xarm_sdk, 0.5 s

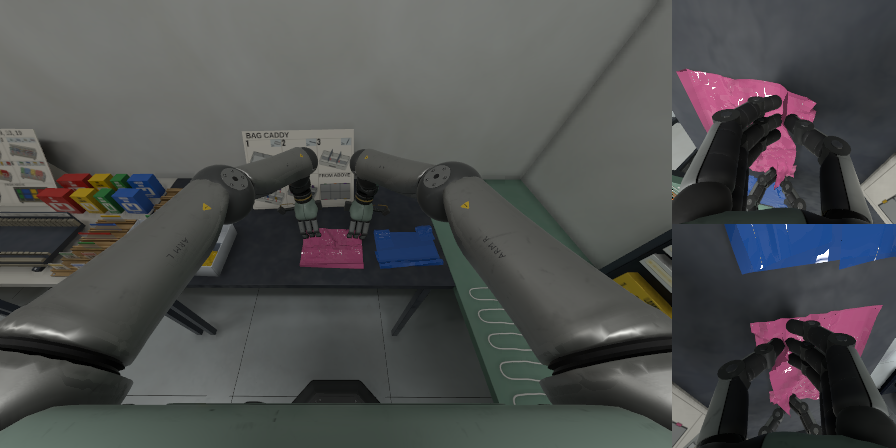R 651 -70 786, -16 14 -98, -99 0 16, 0, tips 0 -9 144, 23 12 146, 0 8 146, -23 10 146. L 654 85 788, -16 -14 -98, 99 0 -16, 0, tips 0 9 144, 23 -12 147, 0 -8 146, -23 -10 147. Base. Head 0 49. Camera 135 0 1431, 66 0 -76, 0 -100 0
right.set_servo_cartesian([651.1, -69.8, 785.6, 170.8, 7.8, -91.1])
right.set_gripper_position(0)
right.move_thumb(0.0, -8.9, 144.4)
right.move_index(23.0, 11.6, 146.5)
right.move_middle(0.0, 8.0, 145.9)
right.move_ring(-23.0, 9.8, 146.3)
left.set_servo_cartesian([653.9, 84.8, 787.6, -170.5, 8.1, 91.1])
left.set_gripper_position(0)
left.move_thumb(0.0, 9.3, 144.3)
left.move_index(23.0, -11.7, 146.6)
left.move_middle(0.0, -7.7, 146.3)
left.move_ring(-23.0, -9.8, 146.7)
base.move(0.0, 0.0, 0.0)
head.move(0.0, 48.8)

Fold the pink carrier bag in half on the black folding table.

right.set_servo_cartesian([658.7, -69.7, 785.7, 173.7, 7.8, -90.6])
right.set_gripper_position(221)
right.move_thumb(0.0, -27.8, 144.5)
right.move_index(23.0, 25.8, 146.4)
right.move_middle(0.0, 25.3, 146.6)
right.move_ring(-23.0, 25.7, 146.2)
left.set_servo_cartesian([661.9, 84.4, 787.7, -173.4, 8.1, 90.9])
left.set_gripper_position(219)
left.move_thumb(0.0, 27.4, 145.1)
left.move_index(23.0, -25.9, 146.5)
left.move_middle(0.0, -25.3, 146.2)
left.move_ring(-23.0, -25.7, 146.6)
